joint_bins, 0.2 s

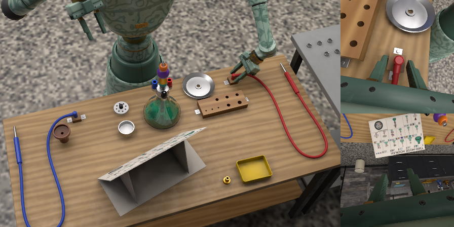R joints 104 57 -53 117 128 -120 -99, 466 -239 591, 61 21 -76, -33 94 -1, 43. L joints 41 58 -70 60 146 -73 83, 396 388 40, 0 -64 -77, -100 1 -2, 42. Torso joints 368. Base. Camera 1537 -361 1719, -51 19 -84, 31 95 3

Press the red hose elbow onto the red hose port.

128 128 128 128 128 128 128 99 128 128 128 127 128 127 128 4 128 128 128 128
